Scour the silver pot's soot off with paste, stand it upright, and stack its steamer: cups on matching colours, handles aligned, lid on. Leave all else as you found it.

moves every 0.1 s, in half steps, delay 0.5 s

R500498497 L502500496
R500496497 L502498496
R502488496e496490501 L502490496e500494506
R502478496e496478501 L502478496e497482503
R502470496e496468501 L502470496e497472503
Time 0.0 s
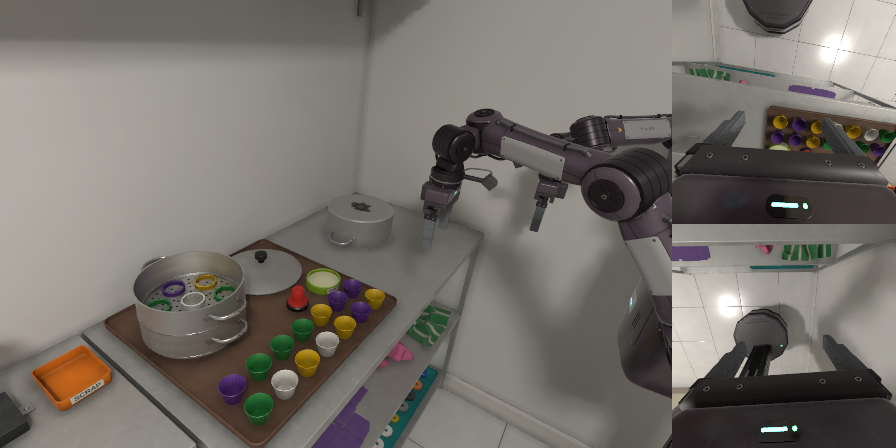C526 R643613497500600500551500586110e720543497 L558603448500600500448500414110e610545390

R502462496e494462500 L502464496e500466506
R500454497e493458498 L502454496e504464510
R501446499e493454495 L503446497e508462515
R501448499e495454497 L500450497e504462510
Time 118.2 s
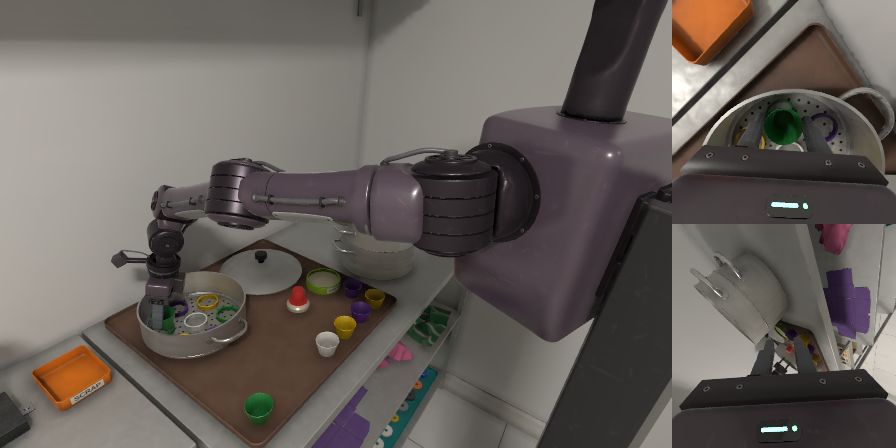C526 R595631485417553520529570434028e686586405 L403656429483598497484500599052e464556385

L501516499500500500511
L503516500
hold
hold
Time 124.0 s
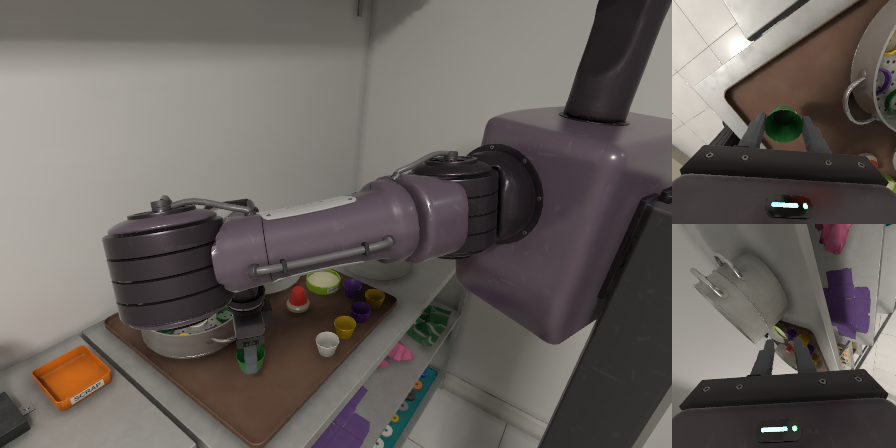C526 R595631485417553520529570434028e686586406 L461643392501600500467500595050e463546325

L457496602e511478618
L462520584e519500603
L472546562e523526586
L482566537e523538565
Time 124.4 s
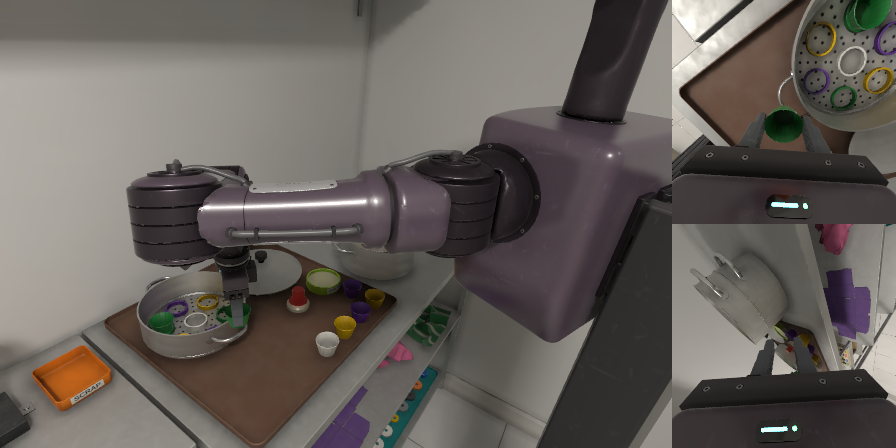C526 R595631485417553520529570434028e686586405 L449637421501600500467500595050e457545355

L490578516e521542545
L497568503
L499544499
L500520497
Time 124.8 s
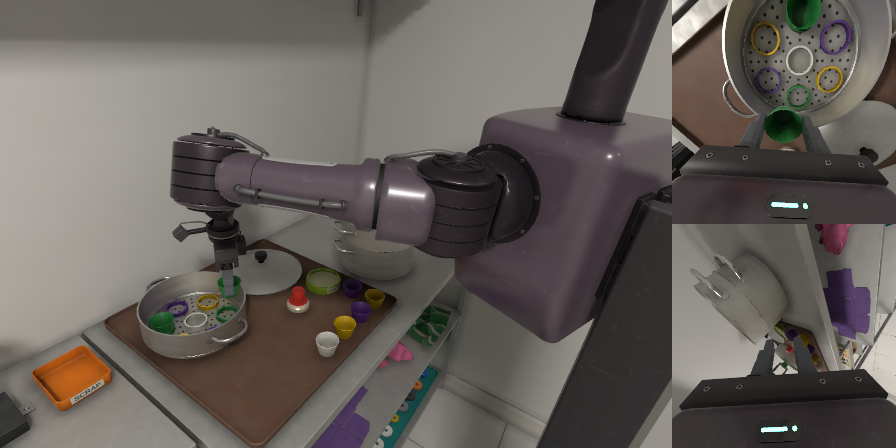C526 R595631485417553520529570434028e686586405 L440638440501600500467501595050e459543373

hold
hold
hold
hold
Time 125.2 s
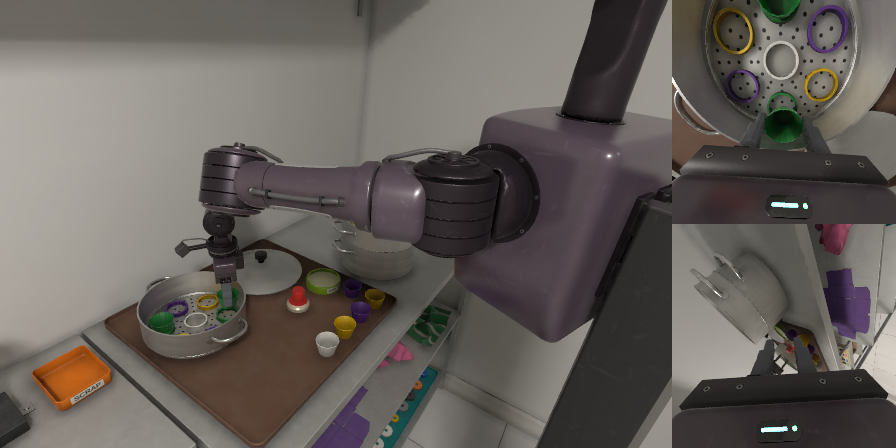C526 R595631485417553520529570434028e686586405 L437653446501600500467500595050e463551384

hold
L500498494
hold
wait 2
L500506497
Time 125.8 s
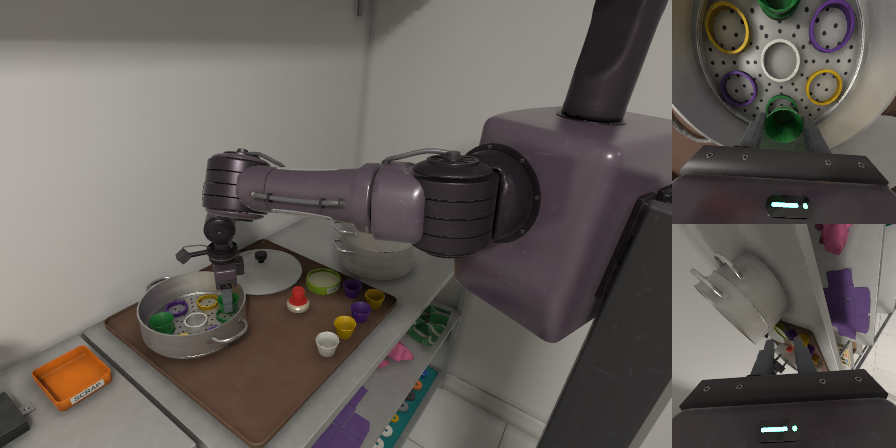C526 R595631485417553520529570434028e686586405 L437656446500600500467500595050e464553385

L499512496
L499516496
L499514496500500500513
L500508497
hold
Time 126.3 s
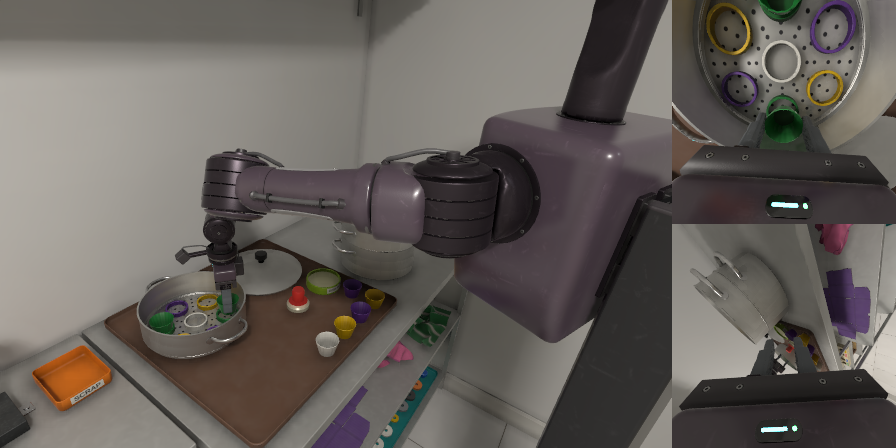C526 R595631485417553520529570434028e686586405 L437656445500600500467500595050e463553384

hold
hold
hold
L500496497
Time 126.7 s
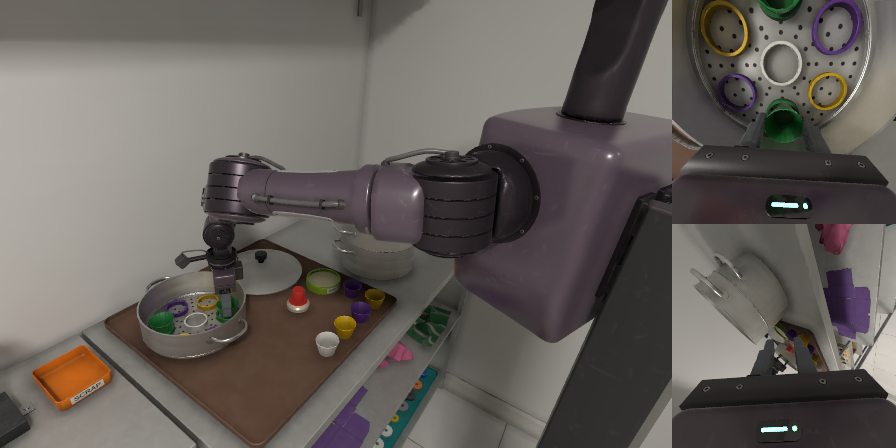C526 R595631485417553520529570434028e686586405 L437659445501600500467500595050e464555385

L502478496
L503456497
L510432494
L525420489500502500500
L548430479500504500500
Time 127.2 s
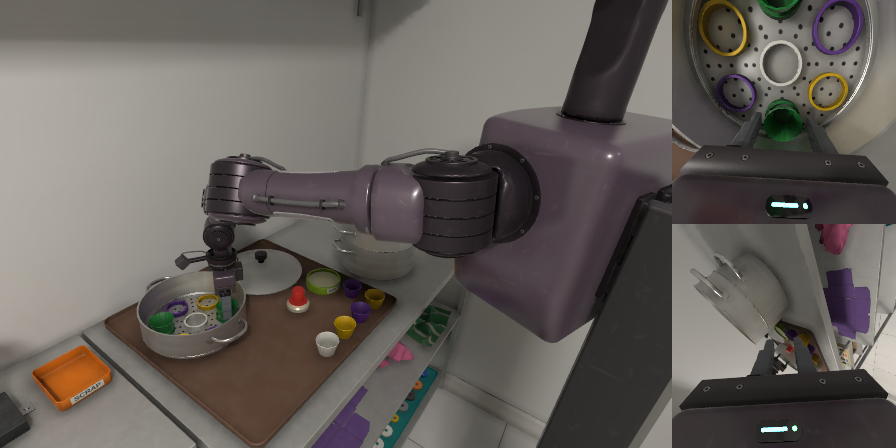C526 R595631485417553520529570434028e686586405 L437660445501600500468500595063e464555385

L570452470500506500500
L592478462500508500500e486484457
L612502455500508500500
L621516452500510500500
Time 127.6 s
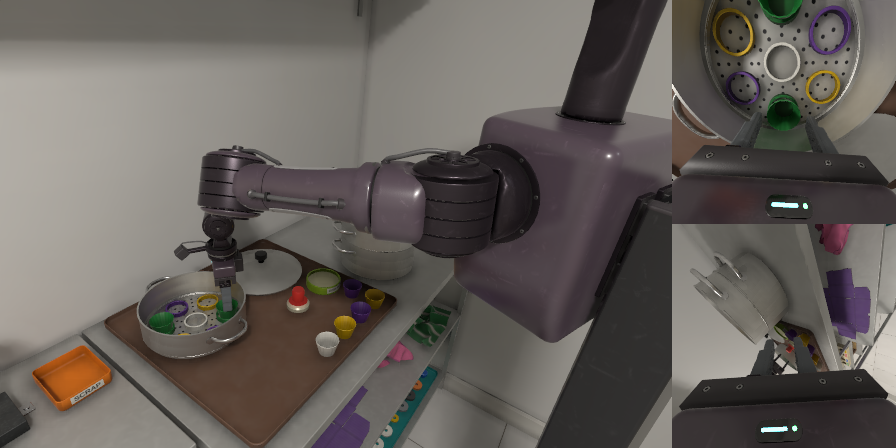C526 R595631485417553520529570434028e686586405 L438648445500600500468500595063e461548379

L619524451499510499500
L616530453499510499500
L613538453499508499500
L605540458499508499500e503520516
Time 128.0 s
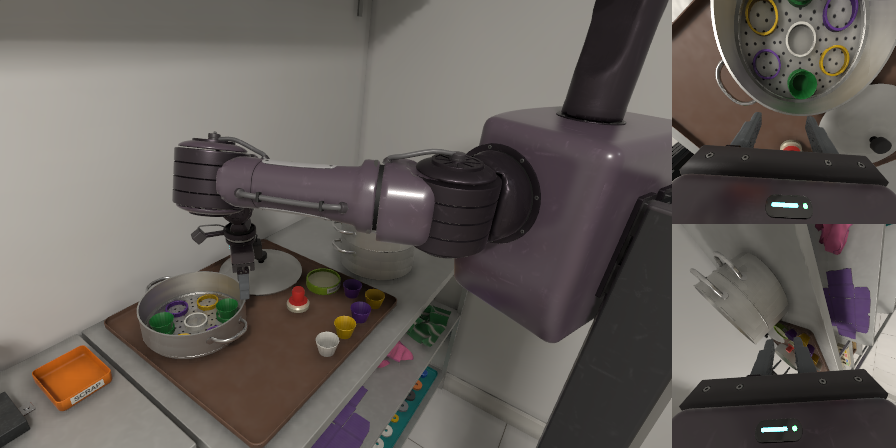C526 R595631485417553520529570434028e686586405 L455640438500600500472499596063e458544368

L587536466500508500500
L563526474
L541516480500502500500
L520506490
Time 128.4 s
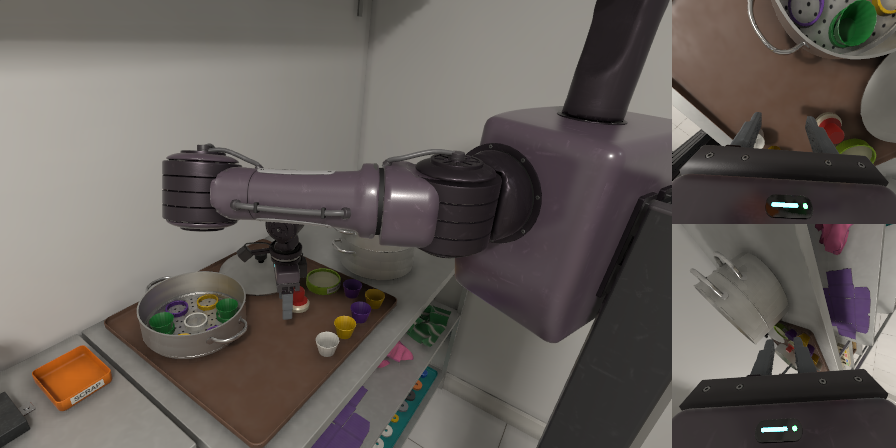C526 R595631485417553520529570434028e686586405 L478645429500600500479500598063e457547365

hold
L499500499
hold
hold
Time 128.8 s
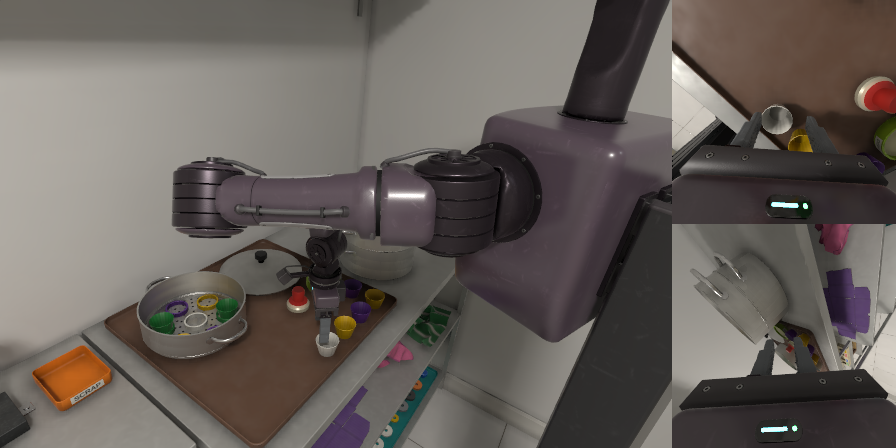C526 R595631485417553520529570434028e686586405 L498653422499600500483500599063e459552368

hold
hold
hold
L499500499
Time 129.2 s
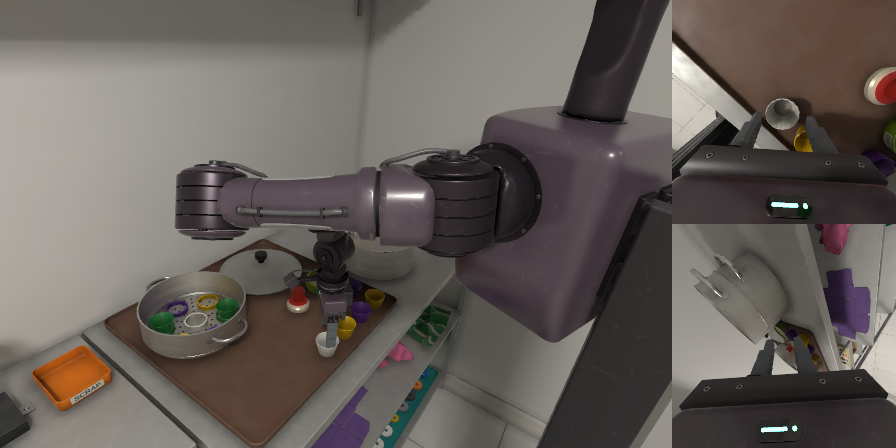C526 R595631485417553520529570434028e686586405 L500654421499600500484500599063e459553369

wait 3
L500512497
L499528499
L499532499501502499500
L497526497501502499485
L497514497500500500500
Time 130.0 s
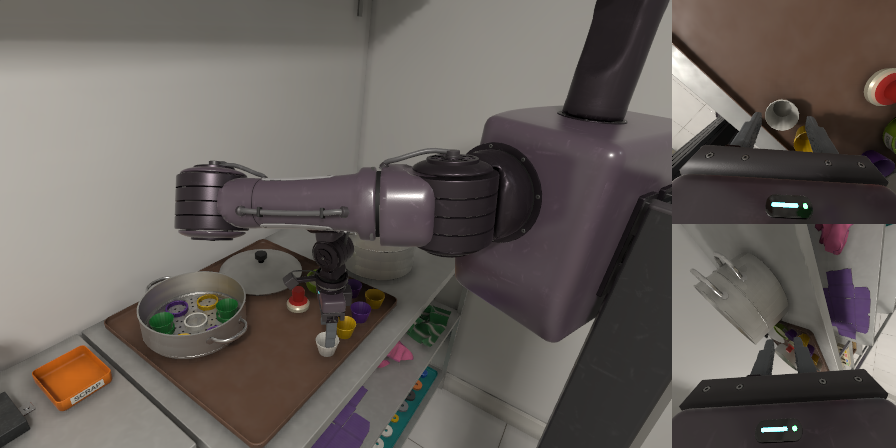C526 R595631485417553520529570434028e686586405 L500654421499600500484500599063e459553369

hold
L501500499
hold
hold
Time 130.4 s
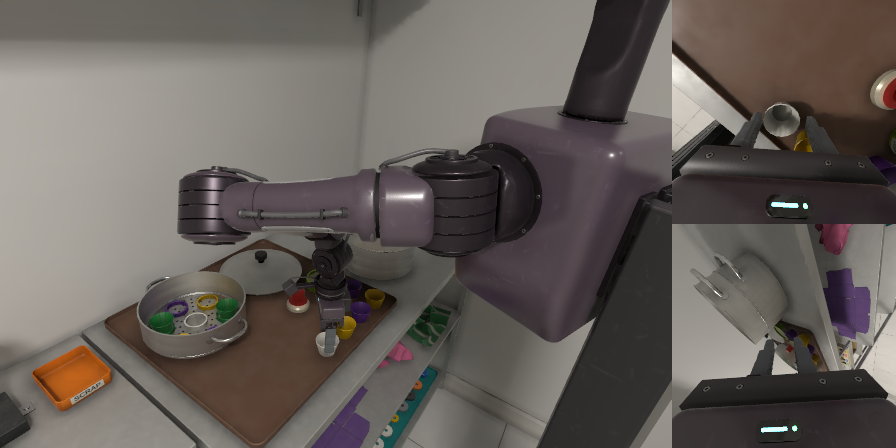C526 R595631485417553520529570434028e686586405 L500659421500600500485500599063e459556369

L500496497500500500494
L500478497
L499458499
L487440501
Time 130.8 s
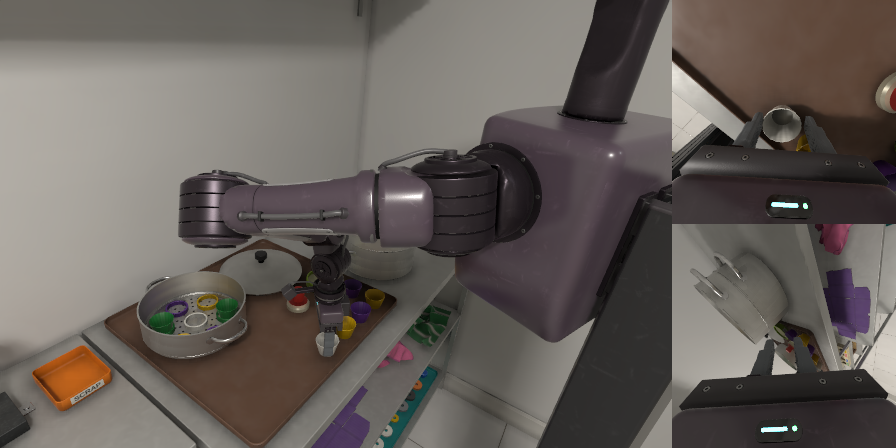C526 R595631485417553520529570434028e686586405 L500661421500600500484500599052e460556370

L471430504e493462483
L443442511e492462475
L414460517e493470471
L392472523
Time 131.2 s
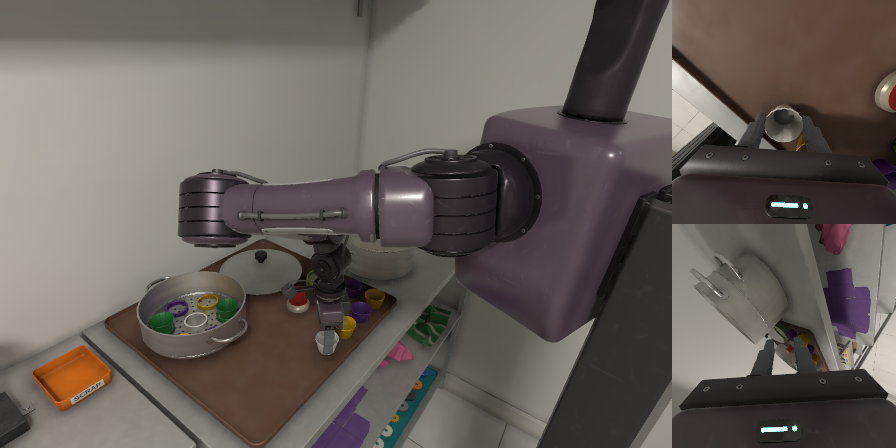C526 R595631485417553520529570434028e686586405 L500658421500600500484500599052e459554369

L381476525
L376478526
L375478525
L376478526
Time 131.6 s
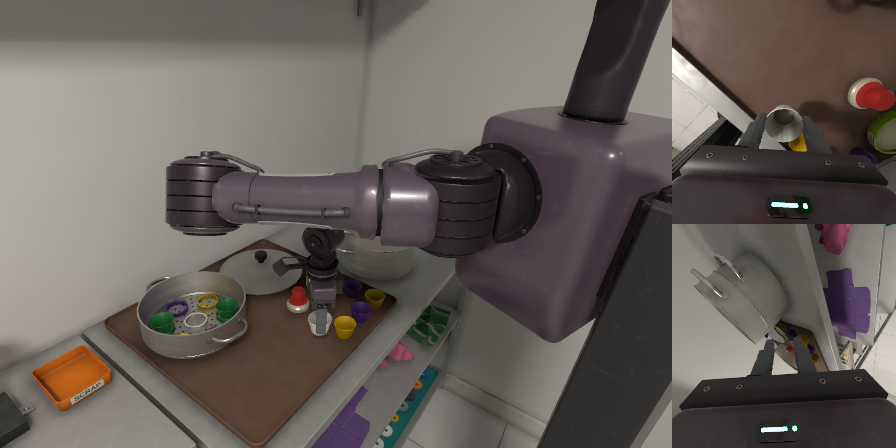C526 R595631485417553520529570434028e686586405 L490645423500600500484500599052e457546363

L378480525
L379484526e505490549
L384492525e510492563
L401516521
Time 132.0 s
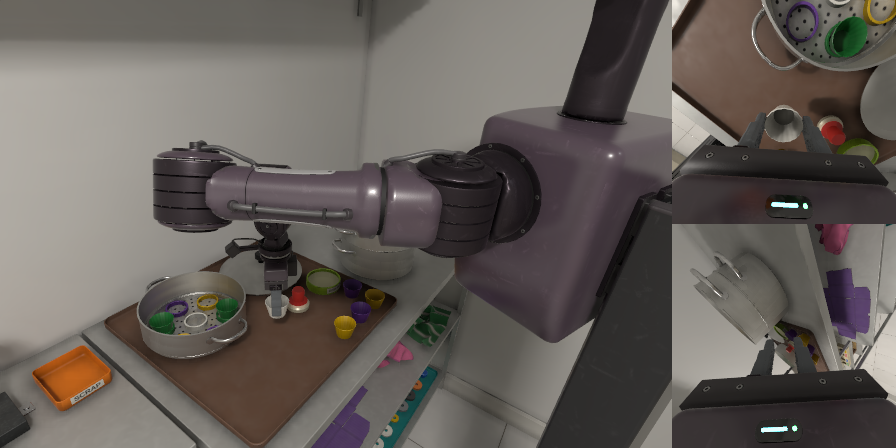C526 R595631485417553520529570434028e686586405 L467640428500600500484500599052e457544360

L425544515
L451570508
L474582504
L492570499
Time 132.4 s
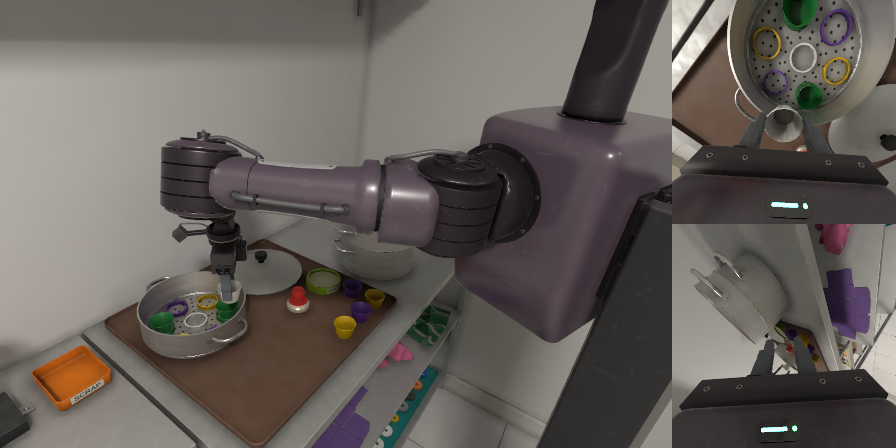C526 R595631485417553520529570434028e686586405 L436636434501600500485500599052e458542371

L500546497
L502522496
hold
hold
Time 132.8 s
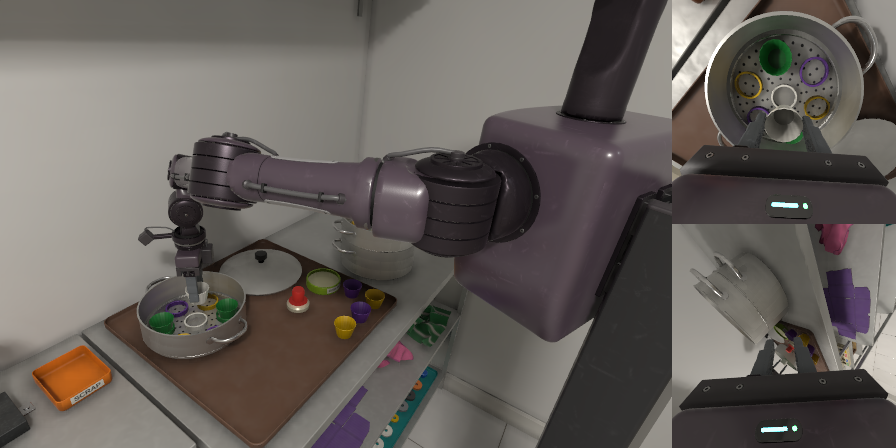C526 R595631485417553520529570434028e686586405 L421647437501600499485501599052e463551384

hold
hold
L503498497
L504498496
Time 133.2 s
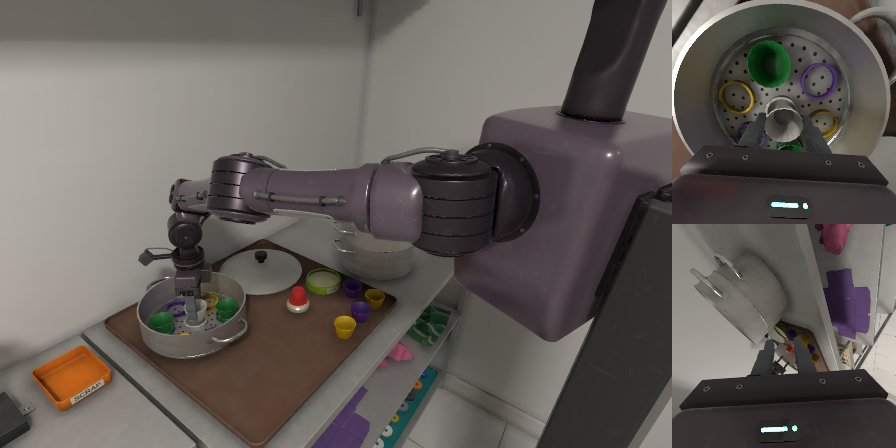C526 R595631485417553520529570434028e686586405 L420656438500600500485500599052e465555386

hold
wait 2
L500504497
L496510496
L499514496
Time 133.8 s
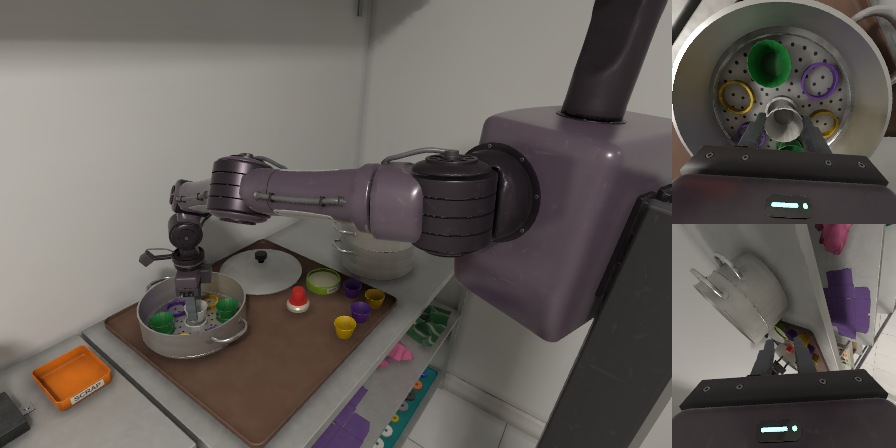C526 R595631485417553520529570434028e686586405 L420656437500600500484500599052e465555386

L502514496500500500512
L502508496
hold
hold
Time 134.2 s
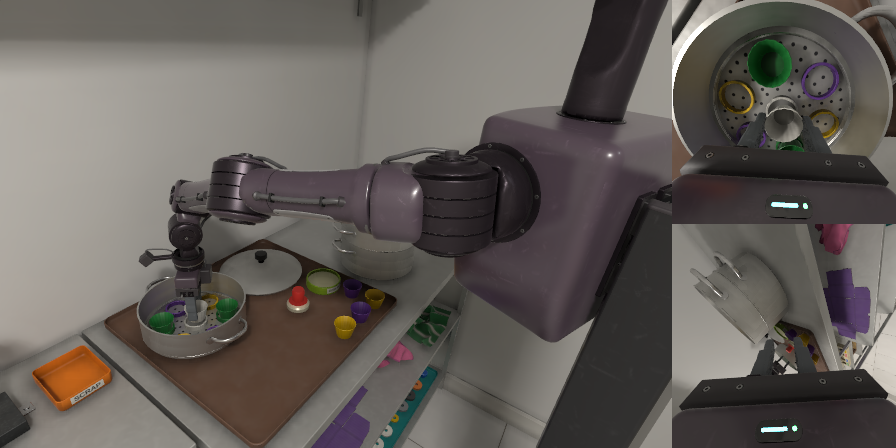C526 R595631485417553520529570434028e686586405 L420657437500600500484500599052e465555386

L503494497
L501480499
L504460499
L510436496501504501500
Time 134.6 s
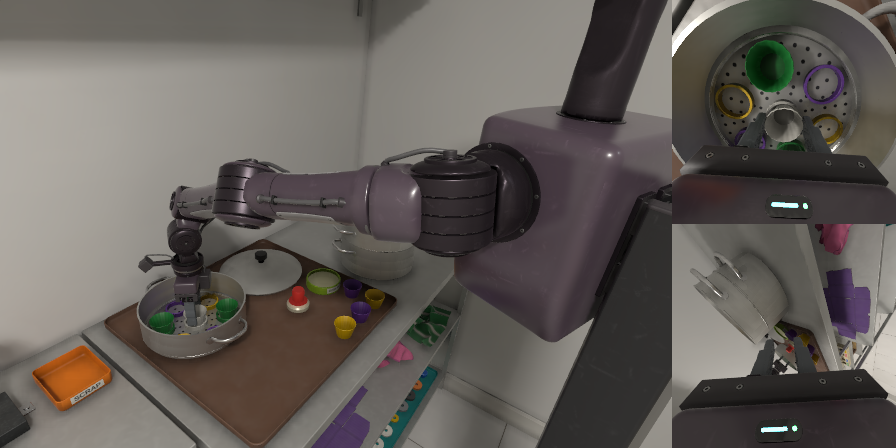C526 R595631485417553520529570434028e686586405 L420660437500600500485501599062e466557388

L522420494501510501500
L544428496501520501500
L567448494501532501500
L592472496503546503500
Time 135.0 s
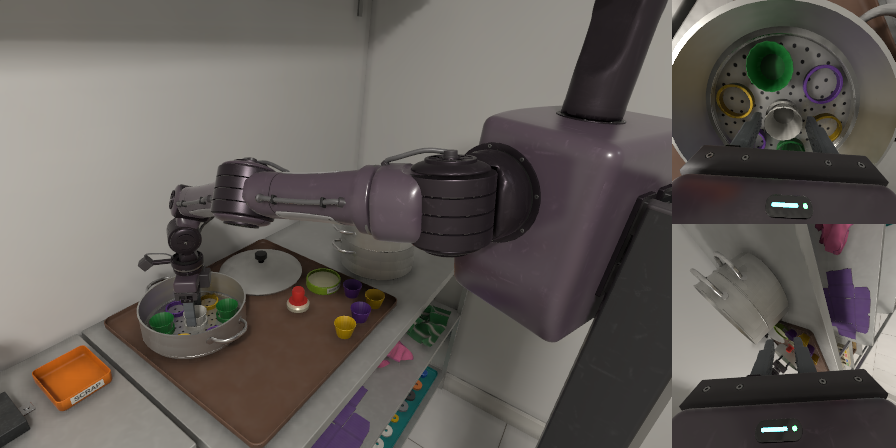C526 R595631485417553520529570434028e686586405 L420658437500600500485500599064e466556387

L612492497504554504500e489478457
L622504496505560506500
L625508496504562504500
L625514496504560504500
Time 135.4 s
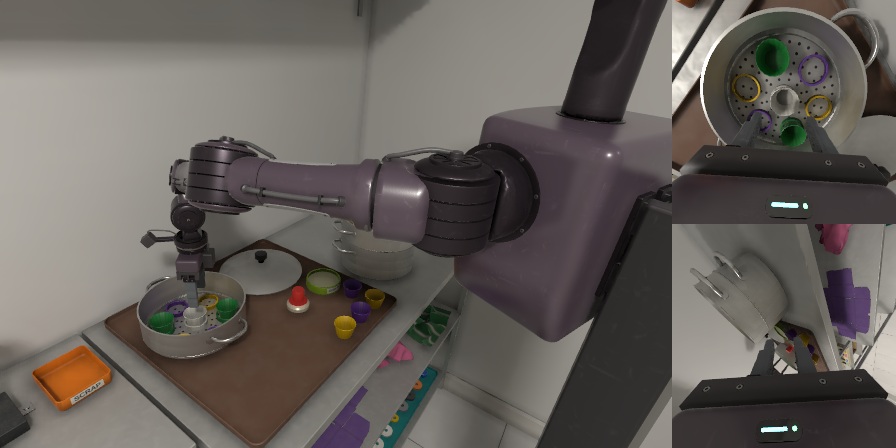C526 R595631485417553520529570434028e686586405 L425643437499600501493499600064e460546377

L625518496504560504500
L622522496504560504500
L621524498504560504500e505508533
L622528496504560504500e507508544
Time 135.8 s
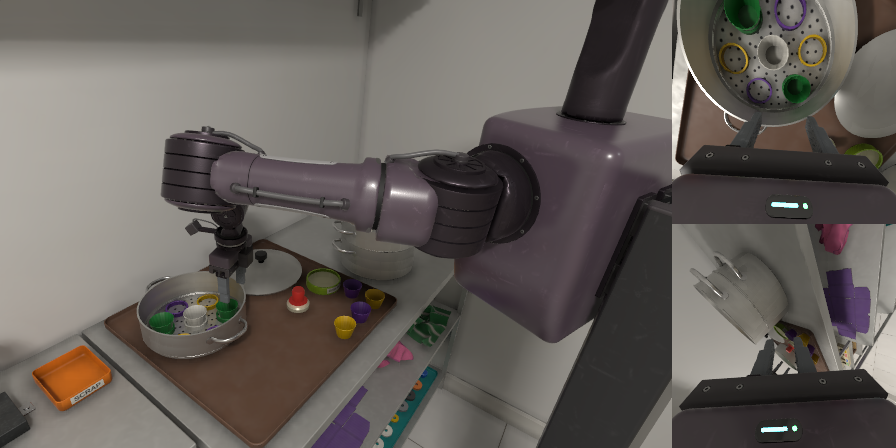C526 R595631485417553520529570434028e686586405 L447640437495600505532497595064e458541366

L618530495504558504500e511516549
L605530495505550503500e515516551
L590526496505542503500e518518548
L564518497503532503500e512514538
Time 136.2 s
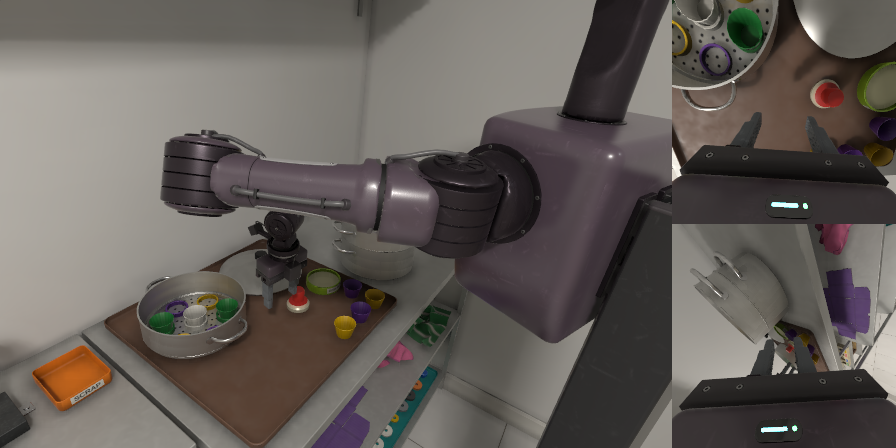C526 R595631485417553520529570434028e686586405 L478645437494599511576497565064e458543369

L541510498501520501500
L519506497500510500500
L506500498
L500498497501500499500
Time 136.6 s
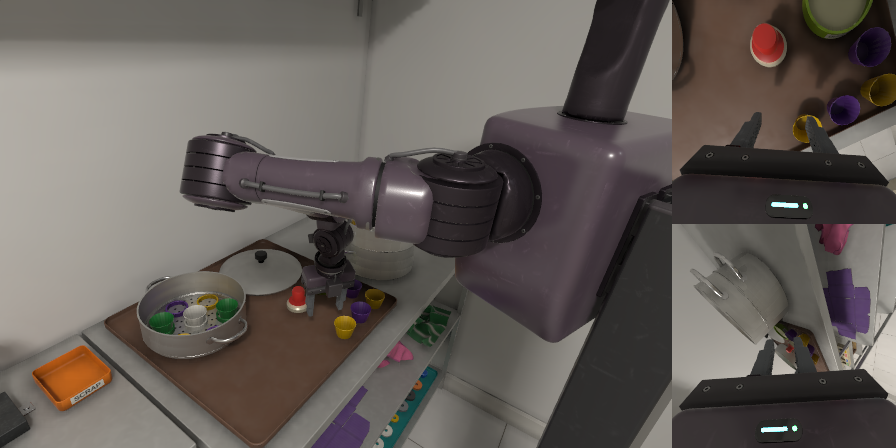C526 R595631485417553520529570434028e686586405 L500651437496599515595499533064e460545377

hold
hold
hold
hold
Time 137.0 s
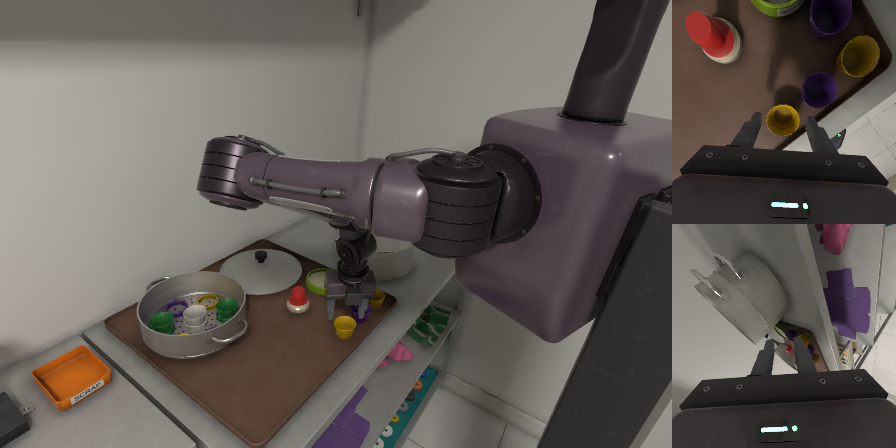C526 R595631485417553520529570434028e686586405 L511654437497599517599500516064e463548384

L497500500
L496500498
hold
hold
hold
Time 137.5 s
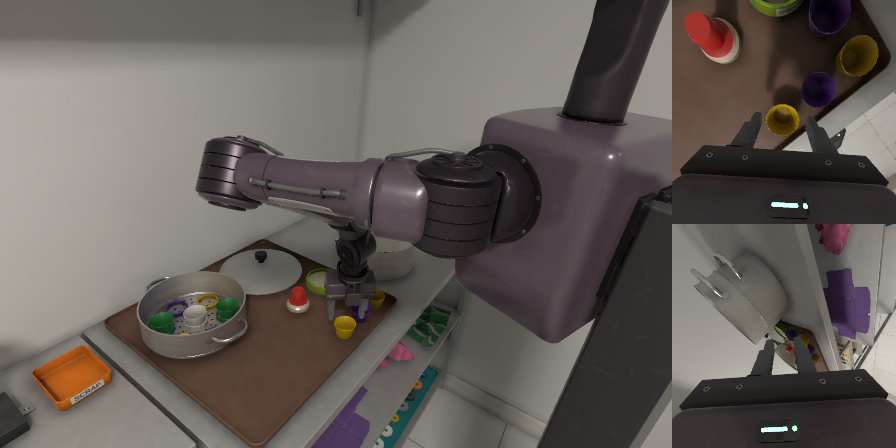C526 R595631485417553520529570434028e686586405 L511654437498598517599500515064e463548383

L500514497
L499528499
L499532499
L500528497500500500485
L499516496
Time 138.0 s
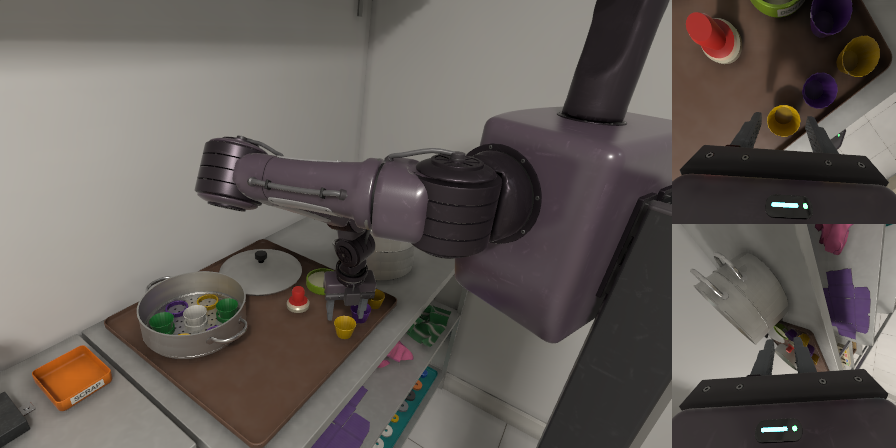C526 R595631485417553520529570434028e686586405 L510654437498598517599500516064e462548383

hold
hold
hold
hold
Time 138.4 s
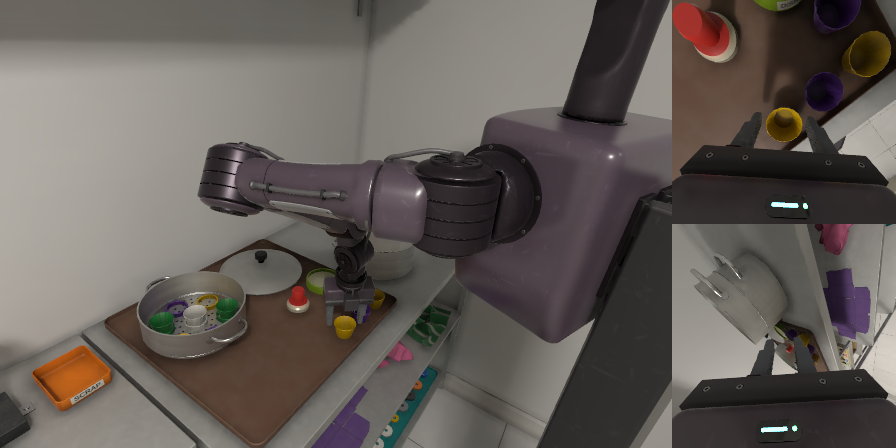C526 R595631485417553520529570434028e686586405 L510659437498598517599500516064e463550384

L501496499500500500494
L500478497
L497458497
L488440495
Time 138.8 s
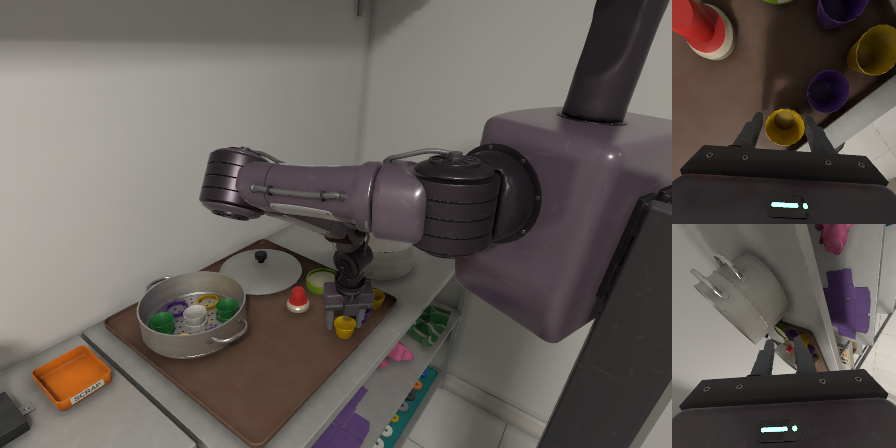C526 R595631485417553520529570434028e686586405 L510661436498599517599500516052e463552384

L472432493500502500500
L444444488500504500500e479458449
L416462483500504500500
L394474479500506500500
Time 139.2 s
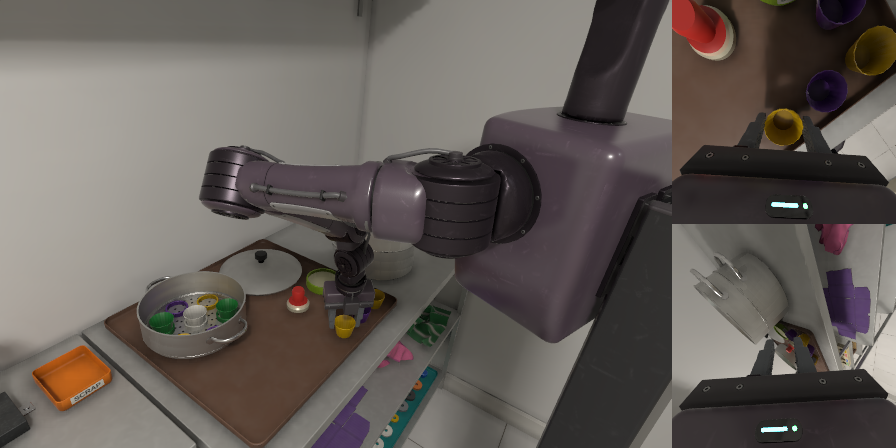C526 R595631485417553520529570434028e686586405 L510657437498598517599500516052e463549383

L381480477500506500500
L377482475500506500500
L377482475500506500500e498488435
L377482475500506500500
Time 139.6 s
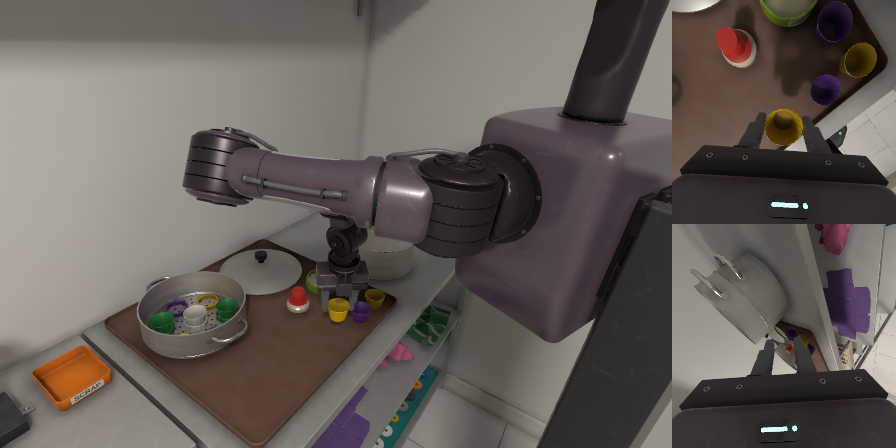C526 R595631485417553520529570434028e686586405 L503646435497598517599500514051e460542376

L378480477501508501500
L378482477500508503500
L377482478499506501500
L380488478500506500500
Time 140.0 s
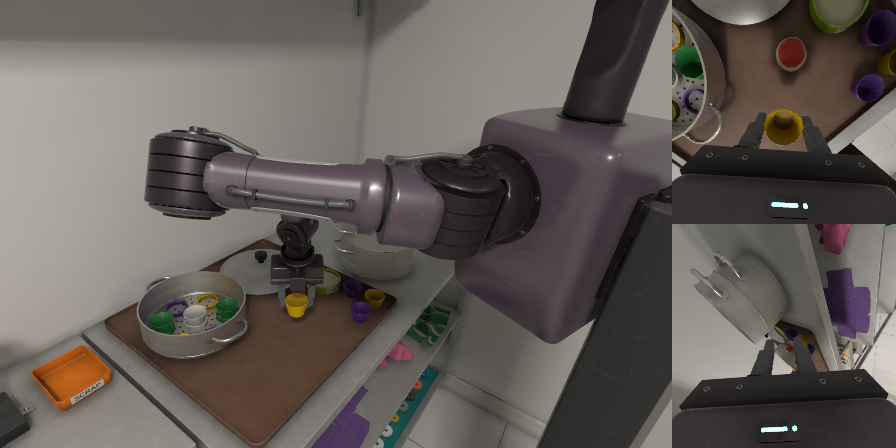C526 R595631485417553520529570434028e686586405 L478641431499598517600500510051e457539356

L385498479501506501500
L405522480500506503500
L429546486
L455568492500502500500
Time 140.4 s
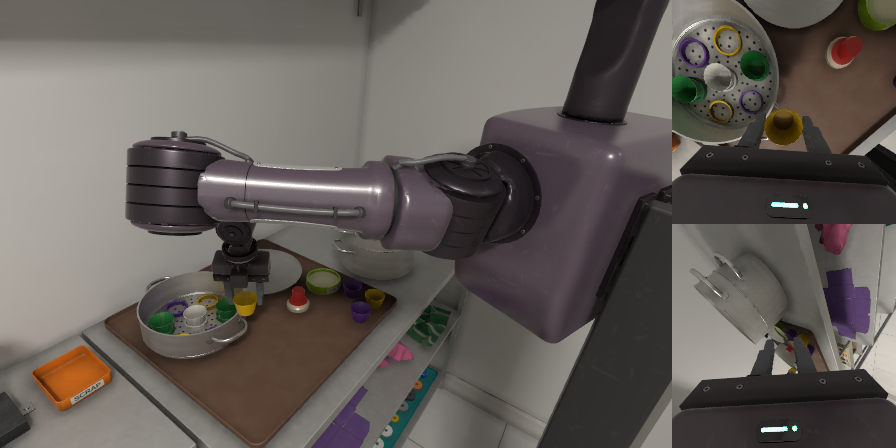C526 R595631485417553520529570434028e686586405 L447637425500598517600500504051e457538345

L476578494
L492566497
L500544497
L504518499
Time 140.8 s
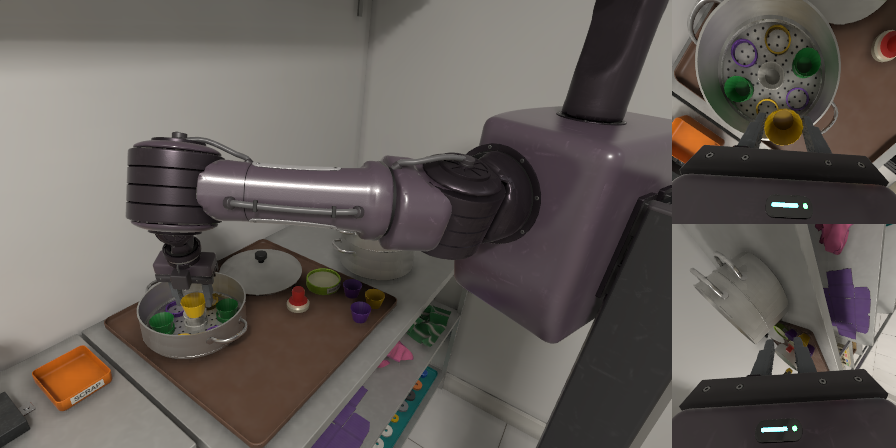C526 R594631485417553520529570434028e686586405 L423639420500599517600500499051e457540350

L504504499
hold
hold
hold
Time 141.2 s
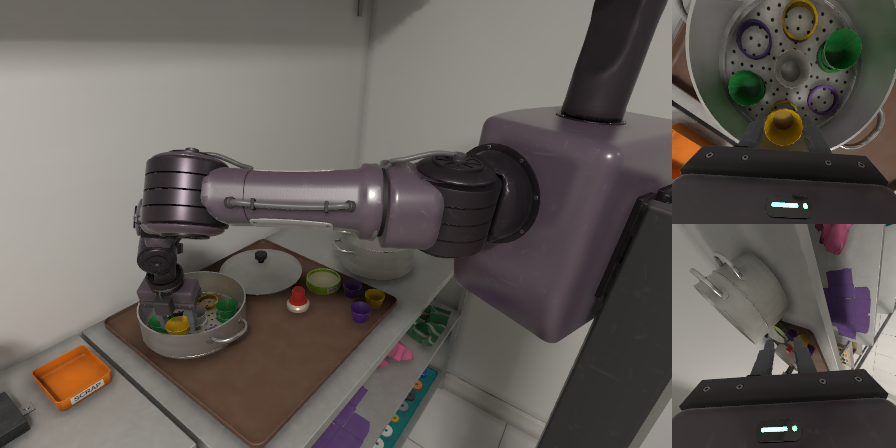C526 R594631485417553520529570434028e686586405 L418653419501599517600499498051e457545356

hold
hold
L504496499
hold
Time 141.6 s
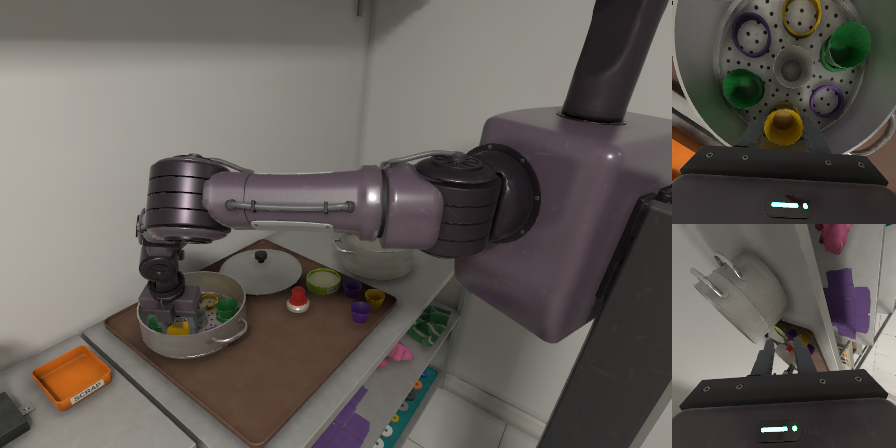C526 R595631485417553520529570434028e686586405 L418656419501598517600500499051e457546356

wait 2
L501506501
L504512504
L504514504
L501512501501500501512
hold
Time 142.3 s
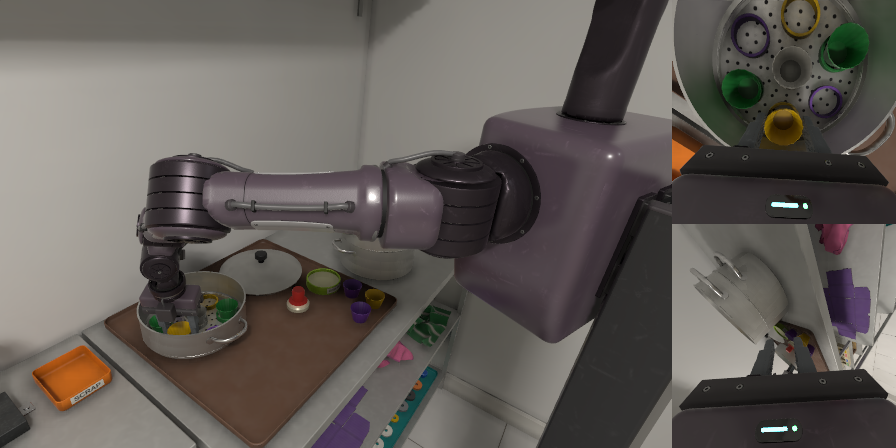C526 R595631485417553520529570434028e686586405 L419656419501598517600500499051e457546356

hold
L501498499
hold
hold
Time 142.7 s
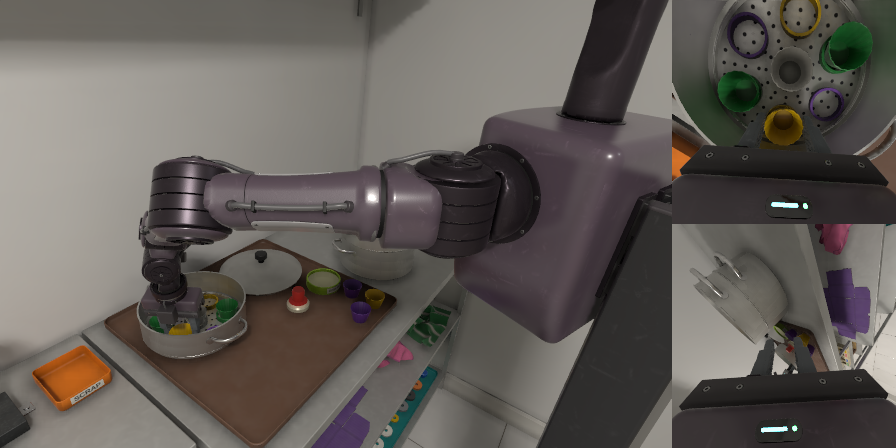C526 R595631485417553520529570434028e686586405 L419658420501598517600500499051e457548358

L501494499
L501478499
L503458497
L511436501500504500500
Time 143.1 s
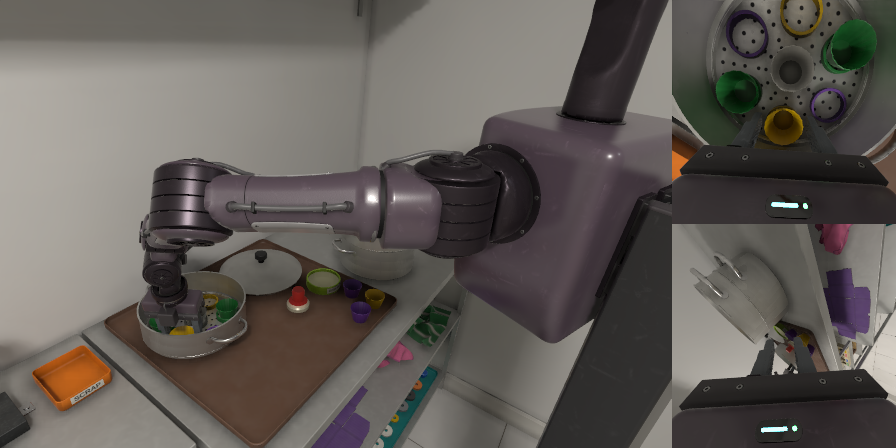C526 R595631485417553520529570434028e686586405 L419659420500598518600500499063e457548358

L522420504500506500500
L545428511501512499500
L567448518503520497500
L592472526503526497500
